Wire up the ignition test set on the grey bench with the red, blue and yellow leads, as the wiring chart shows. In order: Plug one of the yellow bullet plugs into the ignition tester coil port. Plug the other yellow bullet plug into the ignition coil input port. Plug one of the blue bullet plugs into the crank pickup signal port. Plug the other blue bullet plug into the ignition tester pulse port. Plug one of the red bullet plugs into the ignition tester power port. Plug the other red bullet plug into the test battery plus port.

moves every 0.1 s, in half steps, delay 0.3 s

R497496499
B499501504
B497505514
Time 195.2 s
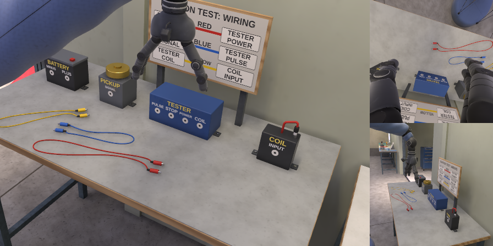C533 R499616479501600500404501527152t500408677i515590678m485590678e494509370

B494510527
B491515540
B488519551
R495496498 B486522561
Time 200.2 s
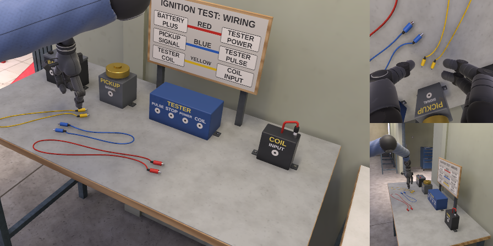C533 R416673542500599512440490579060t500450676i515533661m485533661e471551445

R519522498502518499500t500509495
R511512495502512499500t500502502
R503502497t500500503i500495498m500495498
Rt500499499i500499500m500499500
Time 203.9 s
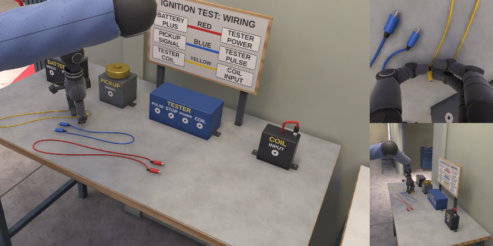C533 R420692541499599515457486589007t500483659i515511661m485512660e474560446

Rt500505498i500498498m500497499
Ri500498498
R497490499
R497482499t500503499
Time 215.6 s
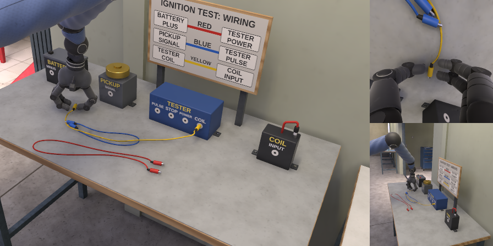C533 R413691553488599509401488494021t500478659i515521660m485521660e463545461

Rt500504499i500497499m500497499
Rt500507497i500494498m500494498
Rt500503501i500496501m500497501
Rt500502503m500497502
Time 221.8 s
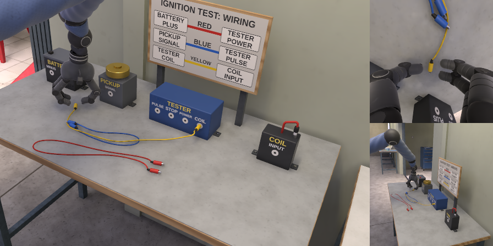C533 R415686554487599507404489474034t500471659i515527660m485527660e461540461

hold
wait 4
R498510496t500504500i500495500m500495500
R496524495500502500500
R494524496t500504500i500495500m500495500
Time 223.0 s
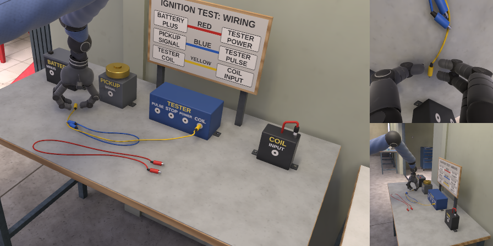C533 R414691553487599507404489475025t500475659i515522660m485522660e461543462

Rt500504497i500495498m500495498
Rt500501500i500499500m500499500
Rt500504499i500497499m500497499
Rt500508498i500494498m500494498
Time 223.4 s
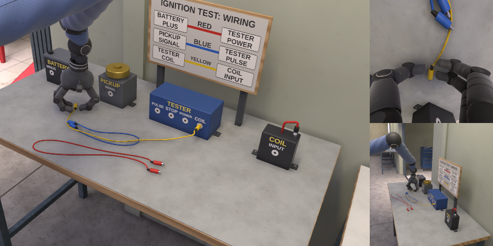C533 R414693553486599506404488475020t500477658i515520660m485519660e462545463

Rt500504501i500496501m500496501
Rt500502502i500497501m500497502
Rt500497502i500497501m500502502
Ri500496501
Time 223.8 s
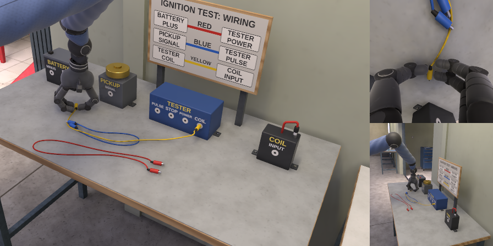C533 R414693553486599506404488475009t500484656i515515658m485514658e462545463

Ri500496500
Ri500495500
R499498498i500495500
hold
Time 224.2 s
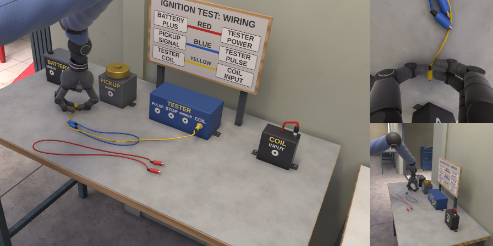C533 R414693553486599506404488475010t500481659i515512660m485516660e462545463

Ri500495500
Ri500498500
Rt500507497i500496498m500495498
Rt500510495i500494496m500492496
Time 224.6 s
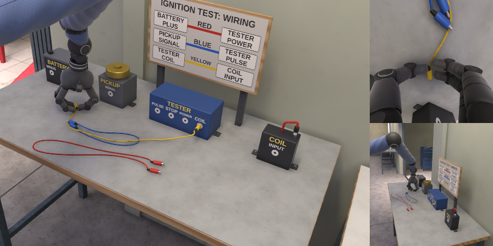C533 R414693553486599506404488475009t500481659i515508660m485516660e462545463

Rt500508496i500495497m500494497
Rt500505498m500495498
Rt500505498i500495498m500495498
R498490496
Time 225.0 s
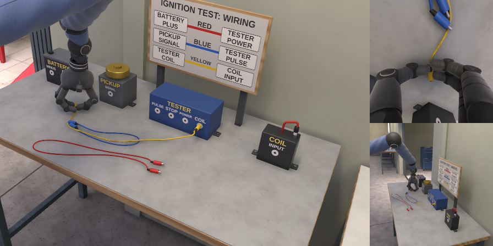C533 R414693553486599506404488475001t500486656i515506659m485513659e462545463

R498482496t500505498
R499472498m500494498
R497464499t500505498i500498500
R497458497
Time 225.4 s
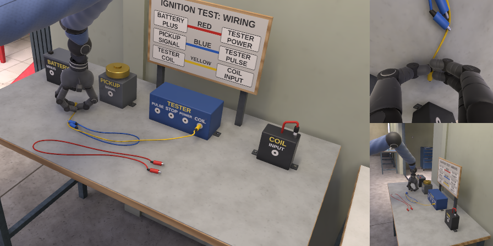C533 R414692553486599506404488475000t500487657i515503657m485512659e462544462

R498456496i500498500
R499470498t500505497m500493497
R499486498
R499496498
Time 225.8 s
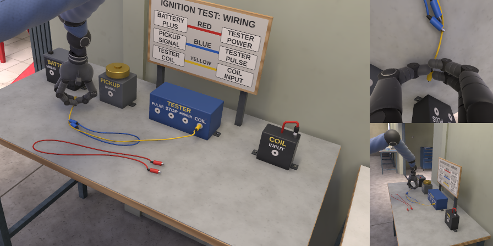C533 R414685553486599507404489475000t500488657i515502658m485512660e461541460

hold
hold
hold
R499468498500502500500e494484496
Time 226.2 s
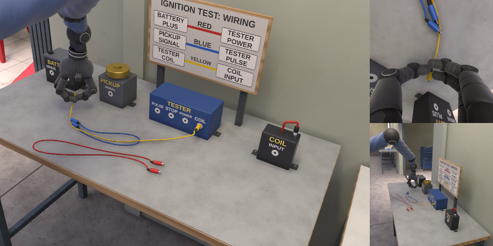C533 R414683553486599506404488475000t500488658i515502658m485512660e461539459

R501436497499504498500
R503408497501506497500t500507497i500497499m500493497
R506398493501508497500
R521394488499510498500t500508496i500496498m500491496
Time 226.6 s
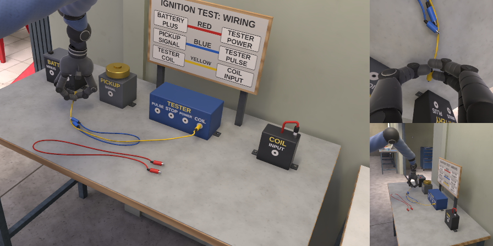C533 R414678553487599507404488476000t500488658i515502658m485512660e460537459

R538402483499512498500t500509494i500495497m500490495e490450448
R567422468499512498500t500510493i500494496m500488494e496460438
R590444456499512498500t500512492i500494495m500487493e502470431
R604468449499512498500t500513491i500493495e507480431
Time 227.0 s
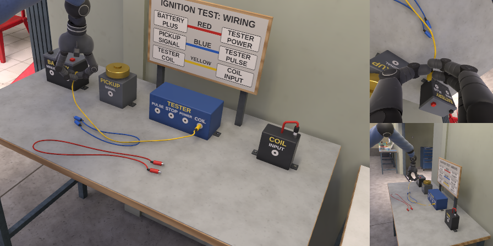C533 R419655551489599508402491484000t500488658i515501658m485512660e457523446

R612486446499510498500m500486493e508488439
R613492445500510496500i500493496
R613494443500510496500t500513491i500493496m500485492
R612494441498510496500
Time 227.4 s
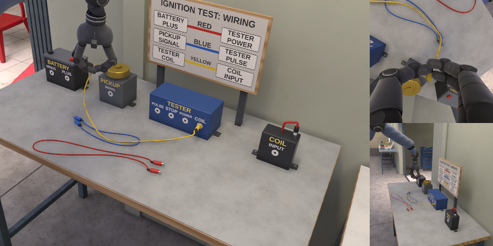C533 R441647541490599510401491492000t500489658i515499657m485512660e458517430

R612496441498510496500
R611498444500510496500t500511494i500495498m500488494
R611502444500510496500i500495497
R610506442500510496500t500510494
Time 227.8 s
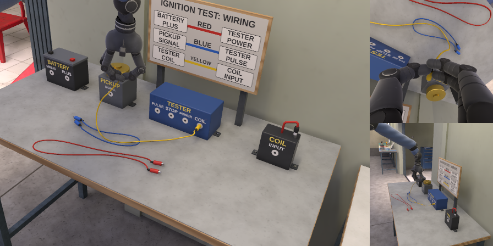C533 R466647529493599510400493500000t500489658i515499657m485512661e458515417

R608510443500510496500t500508495i500497498m500490495
R604512443500510496500t500509494i500496497m500488494e506508489
R602514444498510496500t500511493i500495496m500487493
R598516445500510496500t500512492i500493496m500486493
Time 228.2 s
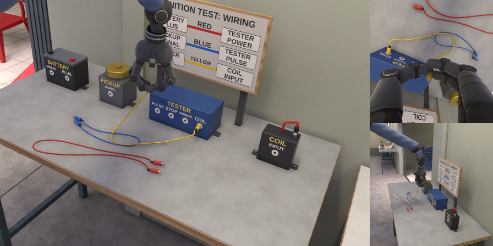C533 R490649517495599511400494507000t500489658i515499658m485512661e459516410

R598522445500510496500t500514491i500492495m500485492
R597526442500510496500
R597528443500510496500
R596528444500510496500m500484491
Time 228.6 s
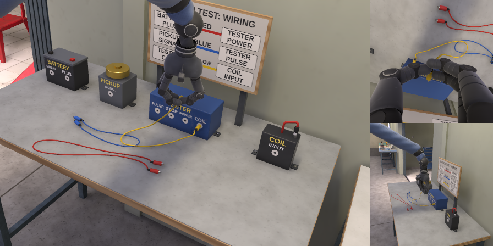C533 R510652507497599511401496514000t500489658i515499658m485512661e460517407

R596528444498510496500
R594530445498510496500
R596530444500510496500
R596530444500510496500
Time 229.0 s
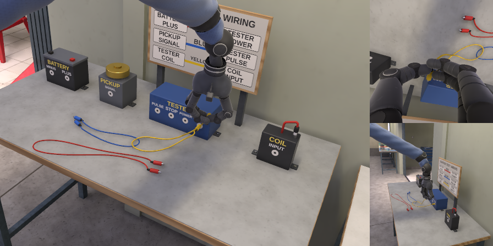C533 R534660493500599511402497522000t500489658i515499658m485512661e464524406

R596528444500510496500
R594528445500510496500
R592530450500508496500
R576530464498508496500
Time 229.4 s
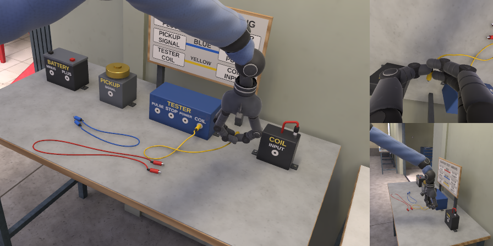C533 R555667481502599511404499529000t500489658i515499658m485511661e469532407

R558530483498506496500
R538530501
R525530513500502496500
R516528517t500513492i500493496m500486493
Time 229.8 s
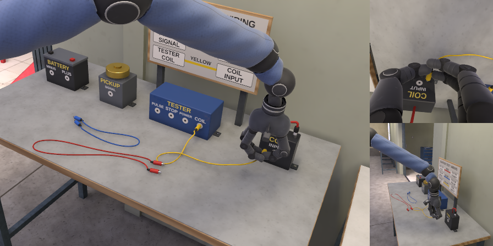C533 R573674473503599510406500534000t500489658i515499658m485512661e474543412

R509524520t500509494i500496497m500489494
R504514514t500507496i500498499m500491496
Rt500506496
R497496499
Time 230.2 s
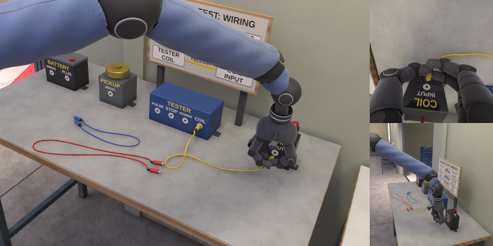C533 R577680475505599510406501535000t500489659i515499658m485512661e476548415

Rm500492496
hold
hold
hold
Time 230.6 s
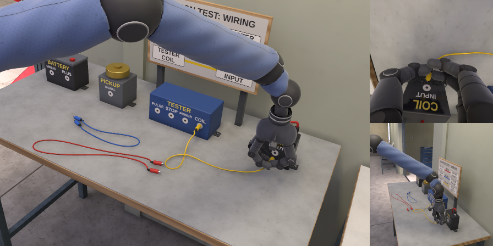C533 R578682476505599510406501535000t500489659i515500659m485511661e476550417

hold
hold
R496496502
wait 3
R502494504500494500500
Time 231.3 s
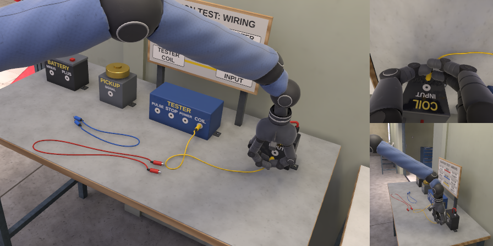C533 R577682477505599510406501535000t500489659i515500659m485511661e476550417

R506494508499490498500
R506494513501488497500
R507494515501490497500
R506494513
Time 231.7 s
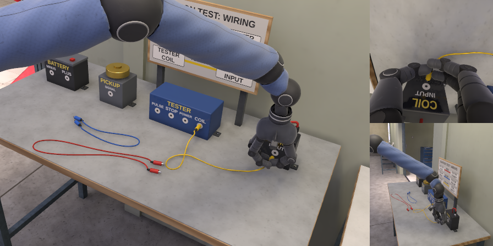C533 R578681478505599510405502532000t500489659i515500659m485511661e476551418

R505498511500498500500
R502502510
R502502510
R504498509
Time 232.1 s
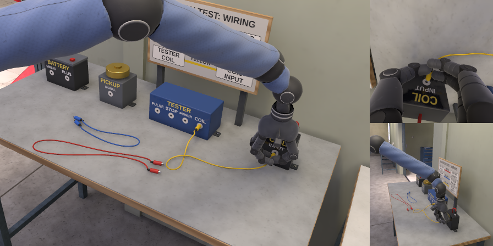C533 R580681481505599511404502527000t500489659i515500659m485511661e477552422

R504496509t500508495i500497498m500491495
R503496512t500509494i500496497m500490494
R503498512t500510493i500495496m500489494
R507498515t500512492i500493496m500487493
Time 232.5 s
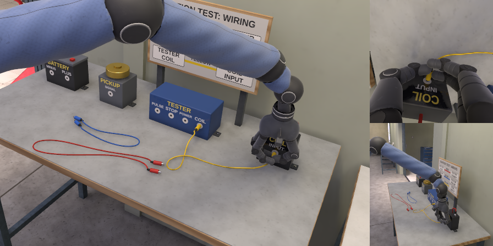C533 R581682482505599511404502527000t500489659i515500659m485511661e477554423

R506498517t500513492i500493496m500486493
R505498515t500514491i500492495m500485492
R506496517
hold
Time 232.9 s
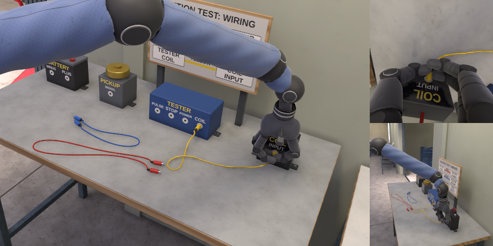C533 R582682483505599510404502527000t500490658i515499658m485512661e477555425

hold
R503496512
R501496508t500510493i500495496m500486493
R502496504t500504496i500501499m500492495
R500496500t500493500i500511500m500502497
